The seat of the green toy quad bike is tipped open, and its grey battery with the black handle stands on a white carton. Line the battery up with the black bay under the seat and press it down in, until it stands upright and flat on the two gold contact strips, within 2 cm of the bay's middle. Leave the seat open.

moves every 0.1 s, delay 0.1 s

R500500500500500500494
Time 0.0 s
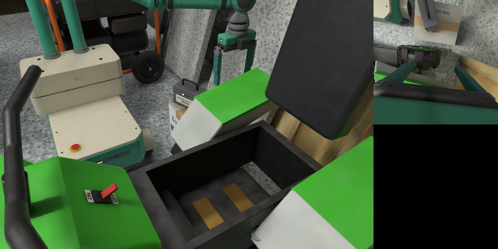C538 R542619468500600500588500548128e447532461

R495500502502499498500
R486501506505497495490
R476503509507495493500
R470504512510493491490
R467504514511493489500
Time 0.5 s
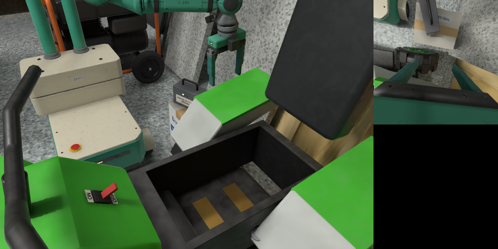C538 R533620472510599511583486554102e430537460

R466504515511493488490
R467505515511493489500
R467505515512492489490
R467505516512492489500
R467506517511493489491
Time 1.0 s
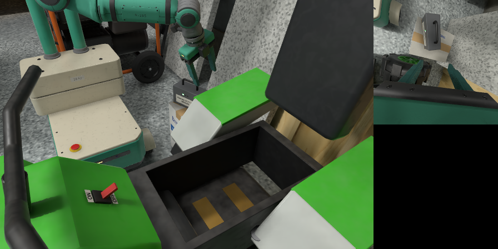C538 R514622481527590534569457559082e400539459

R468507519511493489500
R468508520512493489491
R472510521512493489500
R478513523511493489496e481496494
R487513520509494491500
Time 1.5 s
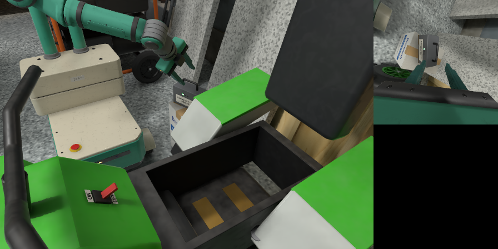C538 R499627492539574555549433555060e383536458

R495511514506496494500
R501506508503498497500
R501502504
hold
hold
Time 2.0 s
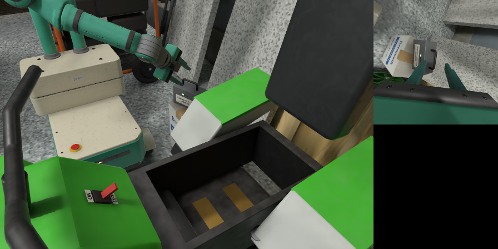C538 R498631497540568561543427553060e384536457

R500501500
R503504503
R506509507500500500480
R509515512500499500500
R511519516500499500469
R512519517500499500500
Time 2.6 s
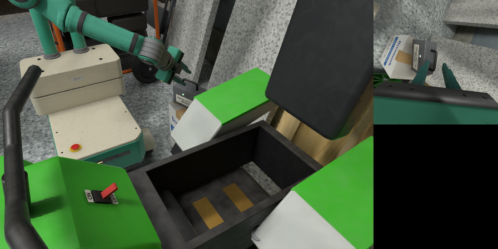C538 R501636501540568561543427553028e391538458

R511518515500499500497
R509515513500500500500
R506511510500500500494
R504507506
R502504504
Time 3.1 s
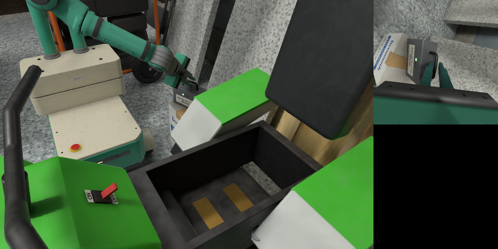C538 R506644507540568562542427553019e399539459

R502502503500500500481
hold
hold
hold
R500500501
R500494501
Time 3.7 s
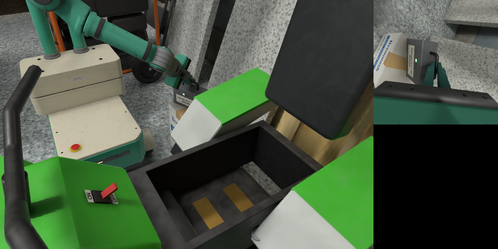C538 R506644508540568562542427553010e400539459

R501487502
R502476502
R504467499
R501466497
R500474498
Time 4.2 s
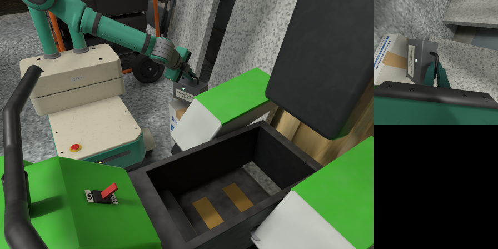C538 R506635508539569561543428554010e394538458

R500485499
hold
hold
R499495501
R500494499500501499500
